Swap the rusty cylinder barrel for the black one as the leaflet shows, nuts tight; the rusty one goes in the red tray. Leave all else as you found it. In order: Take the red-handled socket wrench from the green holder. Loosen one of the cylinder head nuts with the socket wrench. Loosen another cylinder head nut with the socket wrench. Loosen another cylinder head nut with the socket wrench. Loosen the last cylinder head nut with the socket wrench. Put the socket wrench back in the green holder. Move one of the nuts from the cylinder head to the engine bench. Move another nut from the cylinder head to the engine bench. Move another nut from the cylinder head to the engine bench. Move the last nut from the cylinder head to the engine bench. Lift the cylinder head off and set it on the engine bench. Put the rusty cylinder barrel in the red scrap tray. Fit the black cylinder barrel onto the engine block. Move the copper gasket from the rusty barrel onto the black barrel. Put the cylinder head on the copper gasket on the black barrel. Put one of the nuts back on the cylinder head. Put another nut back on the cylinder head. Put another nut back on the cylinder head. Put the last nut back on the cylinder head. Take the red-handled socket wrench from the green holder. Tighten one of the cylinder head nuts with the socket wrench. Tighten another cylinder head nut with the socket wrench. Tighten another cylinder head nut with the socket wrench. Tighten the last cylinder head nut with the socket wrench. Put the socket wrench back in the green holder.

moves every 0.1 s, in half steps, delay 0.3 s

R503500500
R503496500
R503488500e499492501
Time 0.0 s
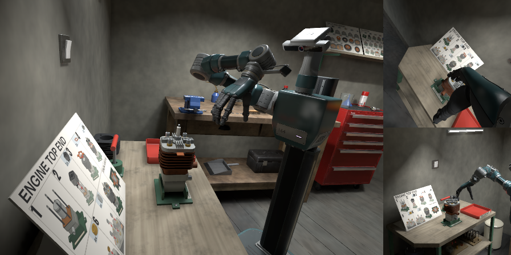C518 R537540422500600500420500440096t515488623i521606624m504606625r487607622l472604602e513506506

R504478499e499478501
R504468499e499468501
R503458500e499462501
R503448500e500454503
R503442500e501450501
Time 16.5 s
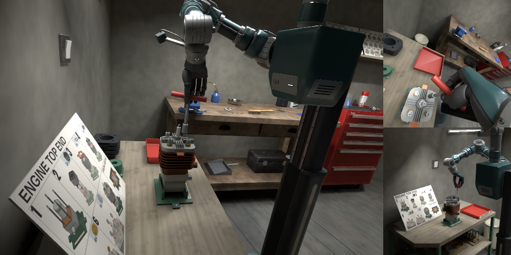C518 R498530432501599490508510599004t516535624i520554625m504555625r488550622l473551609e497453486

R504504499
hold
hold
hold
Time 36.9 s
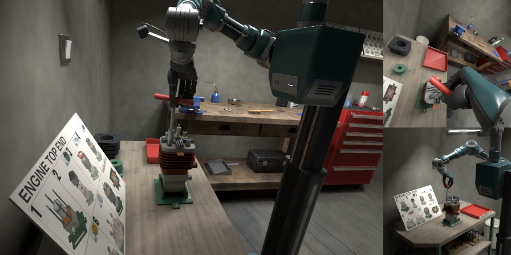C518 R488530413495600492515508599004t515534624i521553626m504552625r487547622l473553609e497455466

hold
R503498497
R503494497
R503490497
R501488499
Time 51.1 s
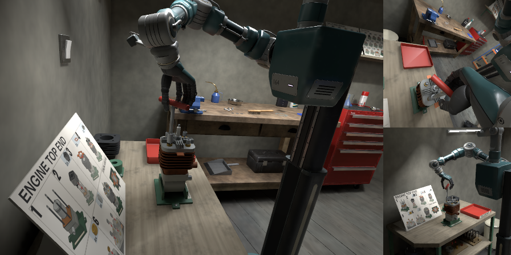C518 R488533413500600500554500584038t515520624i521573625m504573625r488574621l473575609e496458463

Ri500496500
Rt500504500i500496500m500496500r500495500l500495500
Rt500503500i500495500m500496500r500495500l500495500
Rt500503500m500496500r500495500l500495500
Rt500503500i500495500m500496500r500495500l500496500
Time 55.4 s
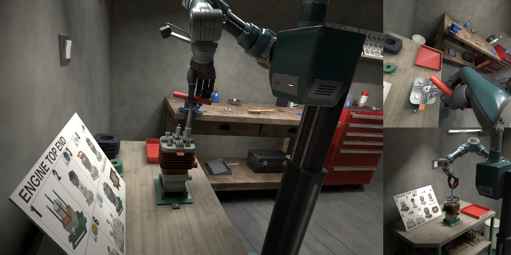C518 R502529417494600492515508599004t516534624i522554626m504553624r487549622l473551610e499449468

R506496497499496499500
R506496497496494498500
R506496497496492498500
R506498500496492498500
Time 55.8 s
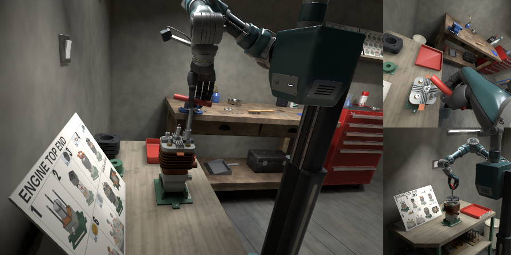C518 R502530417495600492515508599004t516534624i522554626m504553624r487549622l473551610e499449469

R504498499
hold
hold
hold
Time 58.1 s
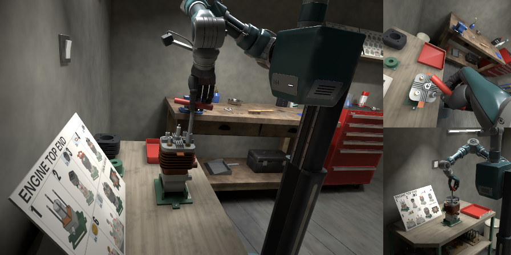C518 R503533417497599489509511599002t516535624i521553625m504553624r487549622l473550609e498451469

R502496496500402500500t501530485l499501500
R502496496500408500500
R502496496499428501500
R502498496499460501500t500531485i498480491r501496498l501499500
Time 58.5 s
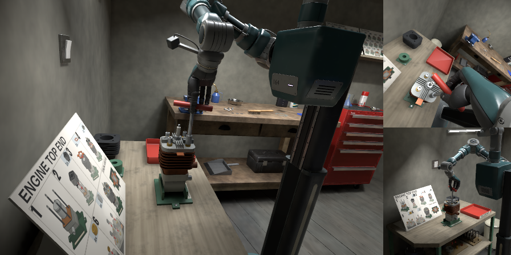C518 R502534417501599489475511596002t517536624i520555626m504553624r487548622l474548608e498450470

hold
R503498497500498500500
R503498497
Rl502498499
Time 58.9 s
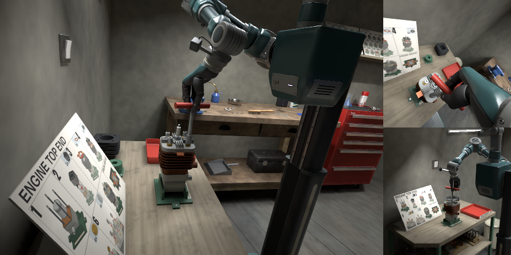C518 R502534417506599491430511571002t517536624i522554626m505553624r488548622l473550609e499448474

Rt499523491i497485494m500493497r500498499l502499499
Rt499508497i499495498m500498499r500499500l500499500
Rt500499500i501500500m500501500r500501500l499501500
Rt500499500i501501500m500502500r500502500l499502500
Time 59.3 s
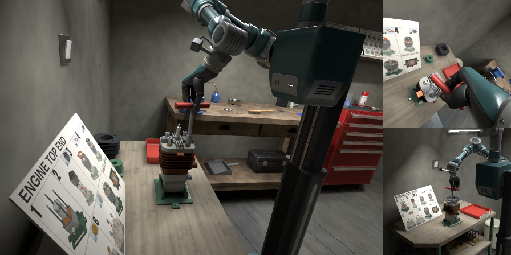C518 R502534416506599491430510570002t517536624i522554626m505553624r488548622l474550609e499448474

Rt500499500i501502500m500503500r500503500
Rt500499499i500502499m500503500r500503500l500503500
Rt499495499i500507499m500507500r500507500l499506500
Rt498489500i499514500m500512501r500519501l500517501
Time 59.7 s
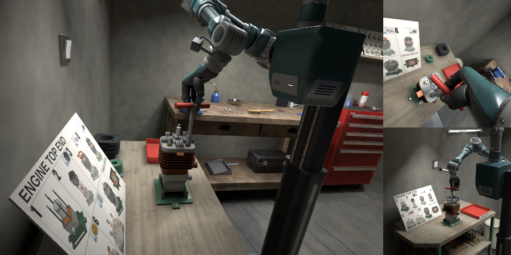C518 R502534416506599491430511571006t517533624i522556626m505554624r488549622l473551608e499448474

Rt498486501i499517500m500514501r500522501l500521501
Rt499491501i499511500m500512501r500515499
Rt499497500r500507499l500509500
Ri499500500
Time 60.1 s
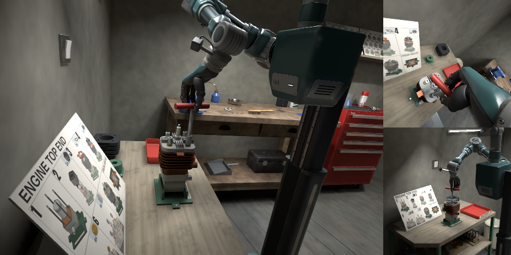C518 R502533416506599491430511570024t516526624i522566626m505564625r487563623l472563609e499448474

hold
Rm499500500
R500498497499500496500
R485490487493496476500
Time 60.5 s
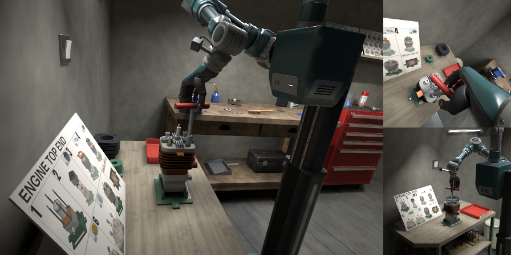C518 R502533416506599491430511571038t515520624i521573625m505573626r487574622l472576610e499448474

R467480477490492455500
R455474474486490442500
R458476474486492445500
R476486481491494464500
R496494490
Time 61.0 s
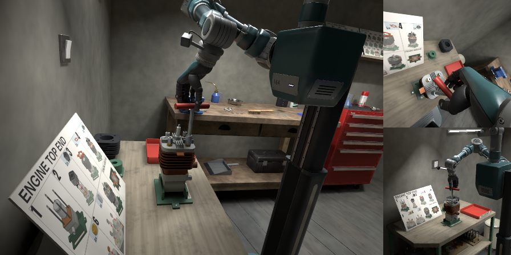C518 R500531414523597488431525568038t515520624i521573625m504573626r487574622l472576610e497451479

hold
hold
R503500500500500500500
hold
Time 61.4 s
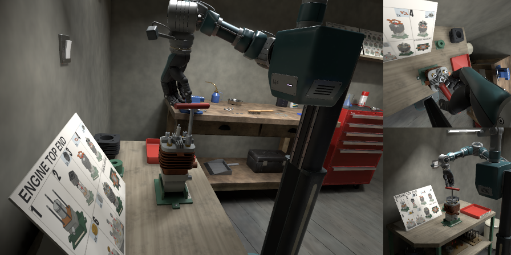C518 R494528410548586484438547563038t515520624i521573625m504573626r487574622l472576610e495458483

R508500476500504500500e500496477
R524500430500510500500e501496435
R554500412501514501500
R595500443501516501500
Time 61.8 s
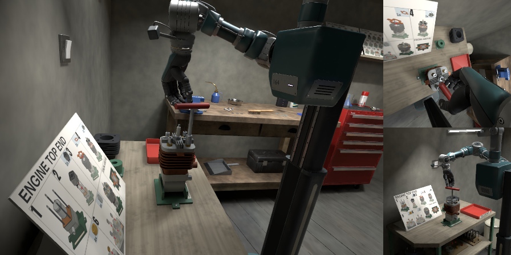C518 R494528410549586483438547563038t515520624i521573625m504573626r487574622l472576610e495457482

R609498504500518500500
R592496570499518499500
R544496607499518499500e504484596
R482498617499518499500
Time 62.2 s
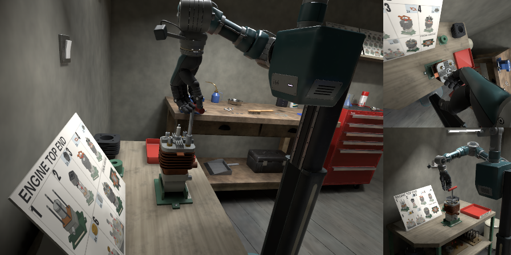C518 R508528397546586479444546569038t515520624i521573625m504573626r487574622l472576610e496455471

R429500590500518500500
R390500539500516500500
R387500478503516500500
R413500418503516500500e486512422
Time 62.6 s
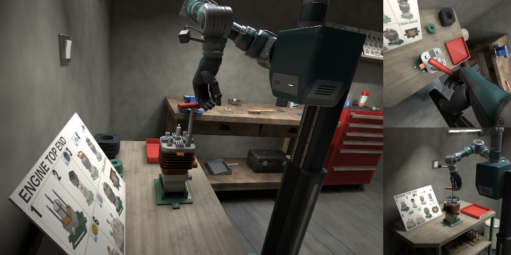C518 R514527415544586473453547575037t515520624i521573625m504573626r487574622l472576610e497453487

R468500386501516501500e491504395
R532498386500516503500e498500400
R584498423500518503500e504492435
R614498480499518501500e506484483
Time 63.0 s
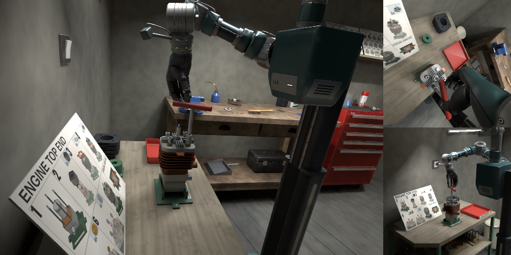C518 R491527410540586468464547580037t515520624i521573625m504573626r487574622l472576610e495457481

R605498540499518501500e505480534
R569498592499518499500e505484584
R512498613499518499500
R453498607499516499500
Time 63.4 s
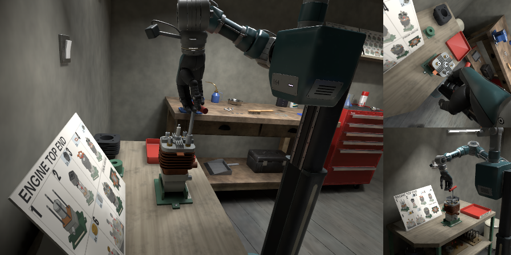C518 R505527397536586464472546584038t515520624i521573625m504573626r487574622l472576610e496455473

R407500567501516499500
R384502506501516499500
R398502446503516500500e486512447
R441500398501516501500e485506404
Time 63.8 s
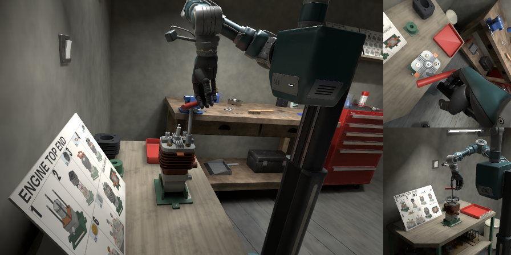C518 R507527419530586458484548587037t515521624i521573625m504573625r487574622l472576610e498455497

R501498383500518503500e492500397
R563496401500518503500
R601496450500518503500
R613498514499516501500
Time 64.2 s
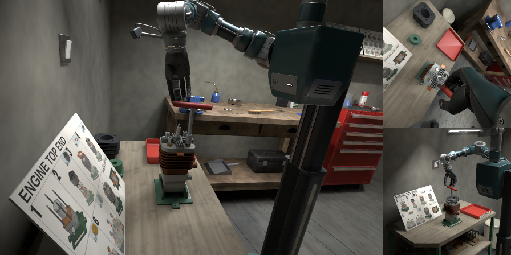C518 R489527407526586456495547588038t515521624i521573625m504573626r487575622l472576610e495456481

R590498571499516499500
R543498611499518499500
R483498616500518500500e516496618
R426500590501516499500e514508595
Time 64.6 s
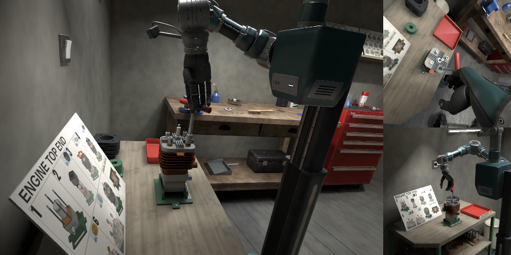C518 R508527401519586453505547588037t515521624i521573625m504573626r487574622l472576610e497453481

R393500539501516499500e502516540
R387502472501516499500e486518474
R417502419501516501500
R471500386501518501500
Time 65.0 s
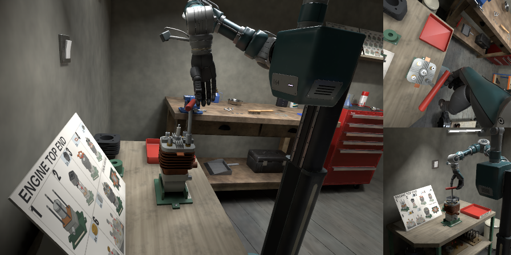C518 R501526422513586450517547586037t515521624i521573625m504573626r487574622l472576610e499454500

R533498390500518503500
R589498425500518503500
R614496483499516501500e510474490
R608496546500516500500
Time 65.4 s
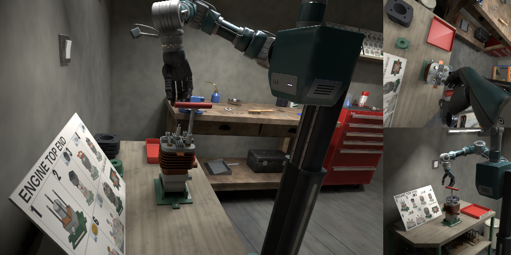C518 R487527405508586450528546584038t515521624i521573625m504573626r487574622l472576610e496455481

R569498595500518500500
R512498619499518499500
R455500604499516499500
R410500559500516500500
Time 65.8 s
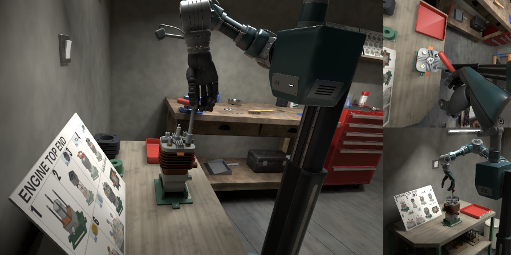C518 R508527405501586450537546580037t515521624i521573625m504573626r487574622l472576610e498450488

R416506508514514497500e493506484
R474514475544512494500
R531522460567508491500
R555526459574506490500
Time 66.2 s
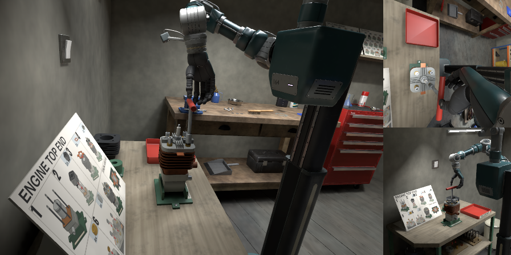C518 R496526423495586449547547575037t515521624i521573625m504573626r487574622l472576610e499453501

R546522470560504493500
R524512488533502496500
hold
hold
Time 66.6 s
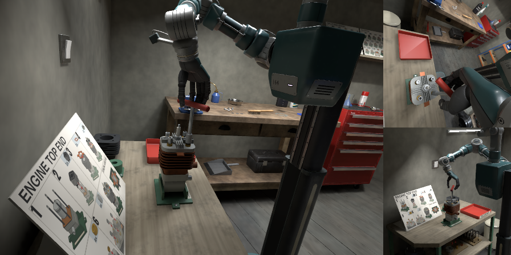C518 R500531417499599486553513584037t515521624i521573625m504573626r487574622l472576610e497451475

hold
R503498497
hold
R503500494
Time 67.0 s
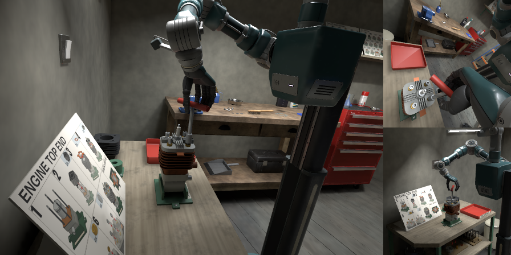C518 R502533417500600500554500584037t515521624i521573625m504573626r487574622l472576610e498453466

hold
hold
hold
Rt500504500i500495500m500494500r500495500l500497500
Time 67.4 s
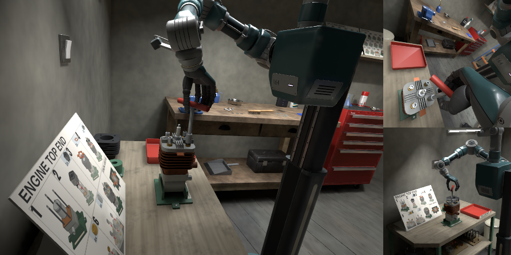C518 R502533417500600500554500584037t515521624i521573625m504573626r487574622l472576610e498453466

hold
Ri500495500m500494500r500495500l500496500
Rt500503501i500494500m500494500r500495500l500496500
Rt500503501i500495500m500494500r500495500l500496500
Rt500504500i500494500m500494500r500495500l500495500
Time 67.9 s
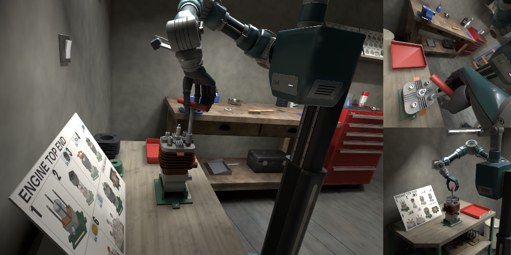C518 R502533416500600500554500584029t515524624i521569625m504568626r487570622l472573610e498453466

Rt500506500i500494500m500494500r500495500l500494500
Rt500506500i500494500m500494500r500495500l500494500
Rt500505500i500494500m500494500r500494500l500494500
Rt500506500i500494500m500494500r500494500l500494500
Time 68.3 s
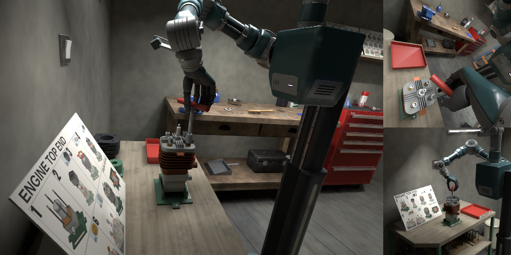C518 R502533416500600500554500584019t515527625i521562626m504561626r487564622l472568610e498453466

Rt500506500i500494500m500494500r500494500l501494500
Rt500502499i500498499m500499499r500494500l501493499
Rt500506498i500496498m501499499r500493500l500492499
Rt501511496i500494497m501499498
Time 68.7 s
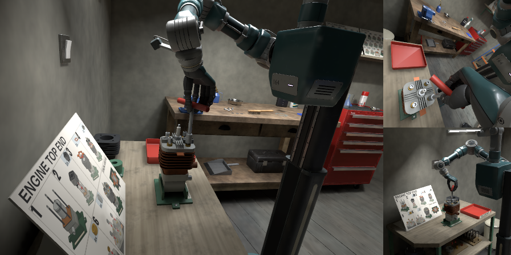C518 R502533416500600500554500584006t515533625i521556626m504553626r487556622l472559610e498453466

Rt501513496i500493498m500497499
Ri499493498l501499500
Ri499492497m500497499r500498500l501500500
hold
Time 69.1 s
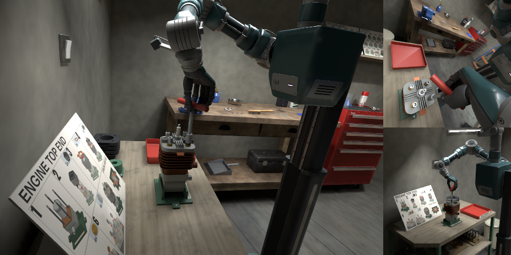C518 R502533416500600500554500584004t516535624i521555626m504553625r487549622l472551609e498453466

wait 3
R503498500
R504498502
hold
R503498500
hold
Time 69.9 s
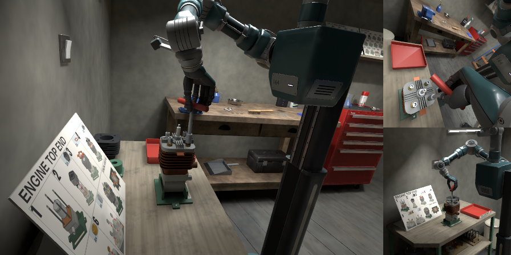C518 R502533416500600500554500584003t516535624i521555625m504552625r487548622l473552609e498453466

R501496499m500499499r501498499
R501486499
R503472500
R503466503500498500500
R501462510500492500500
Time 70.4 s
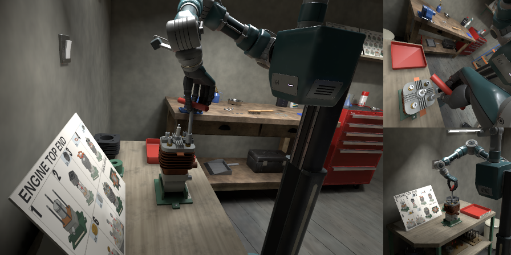C518 R502532417500600500554500584004t516535624i521555626m504552625r488548622l473552609e498452467

R492458524498482504500e511470523
R485456539497470506500e513464540
R475458552496460507500e512468555
R466464552493458507500e509478561
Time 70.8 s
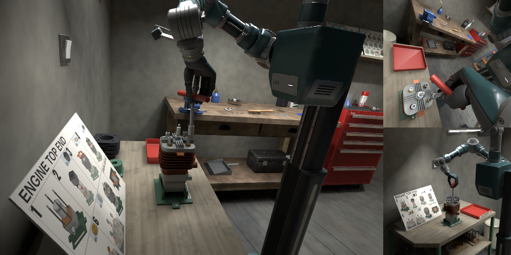C518 R501524419499600499548501588003t516535624i521555625m504552625r488547622l473552609e499448470

R454494536494466506500e501498541
R446528513497476503500e490520513
R449546496499486501500
R459542489500492503500
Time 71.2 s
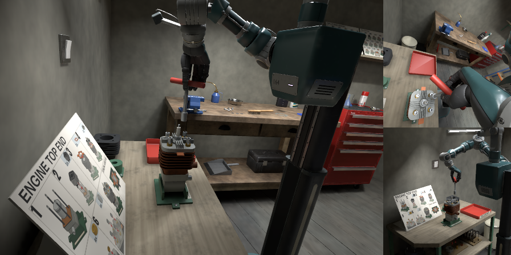C518 R494518429495600494523507597003t516535624i521555625m504552625r488547622l473552609e501443481

R476534492500496503500
R492526497
R501516499
hold
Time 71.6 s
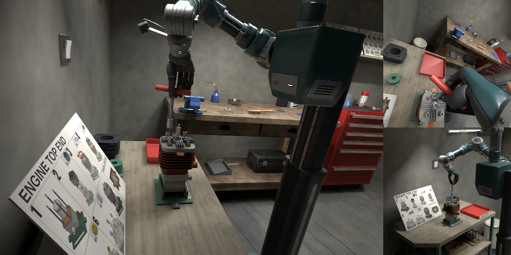C518 R484527428495600493516508598003t516535624i521555625m504552625r488547622l473552609e498449479

R503498497500498500500
hold
Rt500512496m500499500r500499499
hold
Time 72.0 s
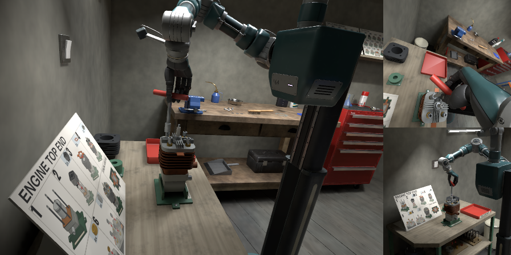C518 R484530428495600493515508598003t516535624i521555625m504552625r488547622l473552609e498450479

R504498499501498501500
R504498499501494501500
R506496497503490500500
R506496497503490500500
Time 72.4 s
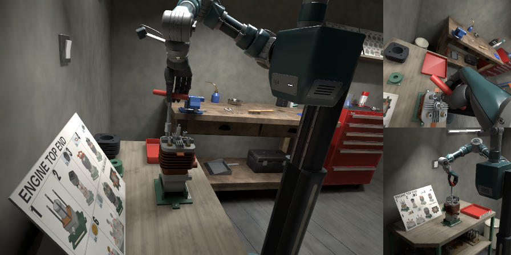C518 R484529428495600493514508599003t515535624i521555626m504552625r488547622l473552609e498450479

hold
R504498499
hold
hold
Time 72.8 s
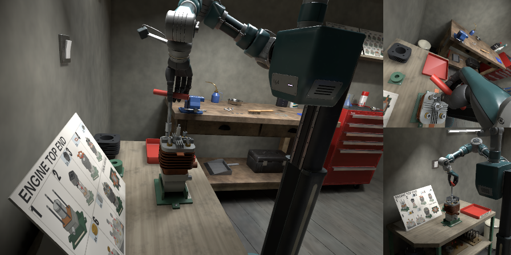C518 R484529428495600494508506599003t515535624i521555626m504552625r488547622l473552609e498449478

R501500499500498500500
hold
R501502499
R503504500
R504504499
R504504499
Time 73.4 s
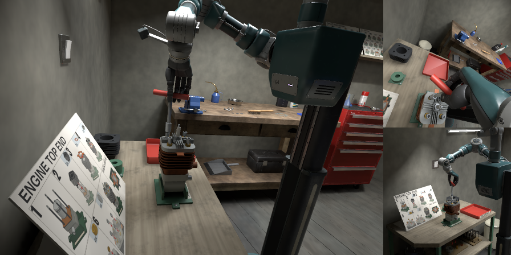C518 R484529428495600494507506600003t515535624i521555626m504552625r488547622l473552609e498450478

R503504497
R503504497
hold
R503500500
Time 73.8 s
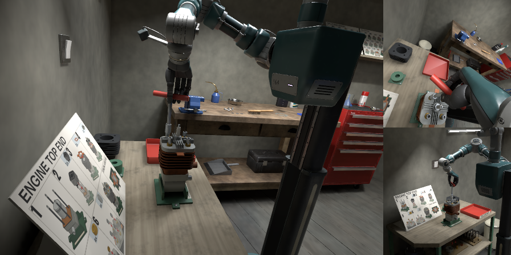C518 R484531428495600494507506600003t515535624i521555626m504552625r488547622l473552609e498450478

hold
hold
R504504499500500503500t501515495i499490497
R506510497t503526489i499485493m501495498r500497498
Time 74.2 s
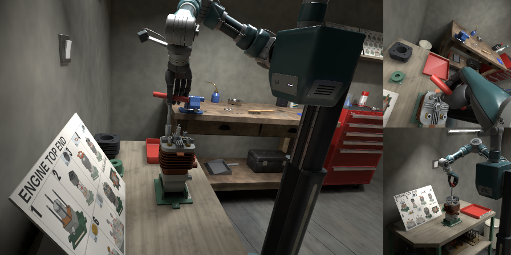C518 R484531428495600494507506600003t515535624i521555626m504552625r488547622l473552609e498451478

R506512497501498501500t504534484i499480491m501493497r501496498l500499500
R503508497501494501500
R501502499500474500500t504533484i499479491m501493497
R501500499500448500500i501477490l500499500
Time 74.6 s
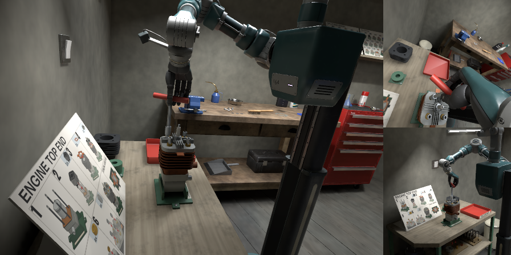C518 R485533428494600494507507600002t516536624i521554625m504552625r487547621l473552609e497451478

R501498499500418500500t503532483i500477489m501492496r500498499e508482520
R501498499500402500500
R501498499500410500500
R503498500500428500500
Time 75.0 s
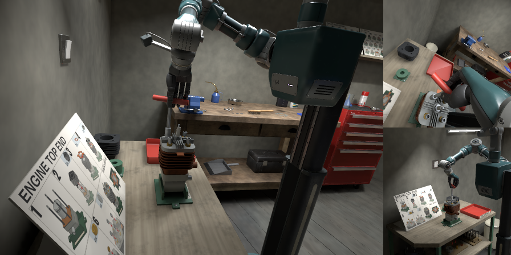C518 R484534428496600493481506598002t517537624i520555626m504552625r488545621l473550609e498450480

R503498497500458500500t501533484i497479490m500495498l501499500
hold
hold
hold
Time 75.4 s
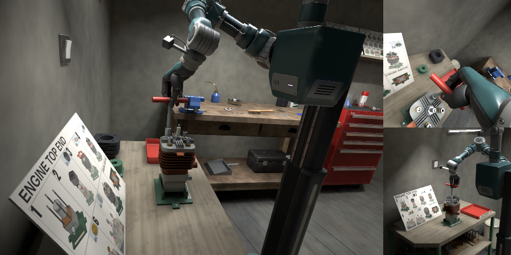C518 R484534428500600491430506571000t517537624i522554626m504550625r488546621l473550609e499448488

Rt501525489i498484493m500497498r501498499
Rt500509497i499494498m500499499r500499500
R503498500t500499500i500501500m500501500r500501500l500501500
Rt500499500i499501500m500502501r500501500
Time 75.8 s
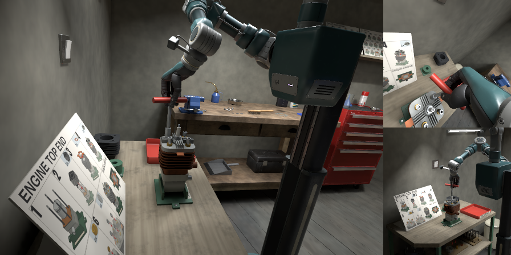C518 R484534428501600491428506569000t517537624i522554626m504550625r488546621l473550609e499448487

Rt500499500i500502500m500503501r500502500l500502500
Rt500499499i500502499m500503500r500503500l500503500
Rt499495499i500505499m500509500r499507500l500508500
Rt499489500i500511499m500512499r500515500l499518500
